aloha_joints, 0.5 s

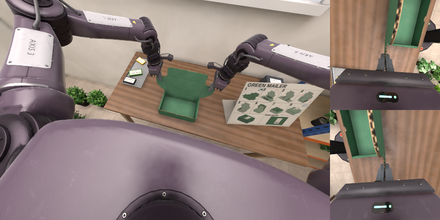R joints 94 30 -111 79 -63 13 51, 557 -131 1014, 0 19 -98, 100 0 0, 2. L joints 100 35 -122 84 -56 17 54, 550 178 1013, 1 -19 -98, -100 -5 0, 2. Torso joints 870. Base. Camera 116 18 1558, 39 12 -91, 28 -96 0
[1.754, 0.616, -2.121, 1.471, -0.984, 0.305, 0.941, 0.02, 1.636, 0.528, -1.936, 1.386, -1.104, 0.233, 0.893, 0.02, 0.870, 0.000, 0.000, 0.000]

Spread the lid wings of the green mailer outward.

[1.712, 0.696, -2.033, 1.594, -1.010, 0.147, 1.314, 0.00, 1.587, 0.602, -1.849, 1.513, -1.119, 0.082, 1.275, 0.00, 0.870, 0.000, 0.000, 0.000]
